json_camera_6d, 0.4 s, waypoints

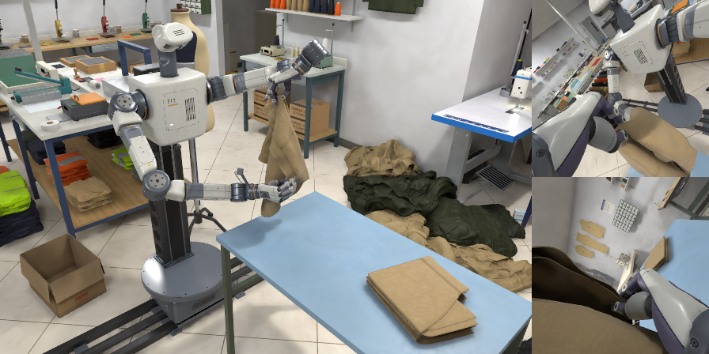R 104 14 1650, 87 -41 27, 44 42 -79, 0, tips 16 39 126, 22 53 126, 4 48 125, -13 47 122, -28 49 110. L 40 -284 1574, -14 88 46, 99 14 3, 0, tips 16 -33 123, 21 -47 125, 3 -44 124, -12 -47 122, -28 -88 110. Base. Camera 1725, 0 -89 -46
{"right": {"position": [0.104, 0.014, 1.650], "rotation": [-0.217, -0.809, -0.546, 0.442, 0.418, -0.794], "gripper": 0.000, "thumb": [0.016, 0.039, 0.126], "index": [0.022, 0.053, 0.126], "middle": [0.004, 0.048, 0.125], "ring": [-0.013, 0.047, 0.122], "little": [-0.028, 0.049, 0.110]}, "left": {"position": [0.040, -0.284, 1.574], "rotation": [0.038, -0.459, 0.888, 0.989, 0.141, 0.031], "gripper": 0.000, "thumb": [0.016, -0.033, 0.123], "index": [0.021, -0.047, 0.125], "middle": [0.003, -0.044, 0.124], "ring": [-0.012, -0.047, 0.122], "little": [-0.028, -0.088, 0.110]}, "base": [0.000, 0.000, 0.000]}

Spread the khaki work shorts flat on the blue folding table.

{"right": {"position": [0.104, 0.012, 1.650], "rotation": [-0.218, -0.809, -0.546, 0.442, 0.417, -0.794], "gripper": 0.000, "thumb": [0.020, 0.080, 0.105], "index": [0.018, 0.029, 0.116], "middle": [0.005, 0.039, 0.120], "ring": [-0.013, 0.048, 0.122], "little": [-0.028, 0.049, 0.110]}, "left": {"position": [0.040, -0.285, 1.574], "rotation": [0.038, -0.459, 0.888, 0.990, 0.140, 0.030], "gripper": 0.000, "thumb": [0.020, -0.063, 0.109], "index": [0.018, -0.029, 0.115], "middle": [0.005, -0.038, 0.120], "ring": [-0.012, -0.048, 0.122], "little": [-0.027, -0.088, 0.110]}, "base": [0.000, 0.000, 0.000]}
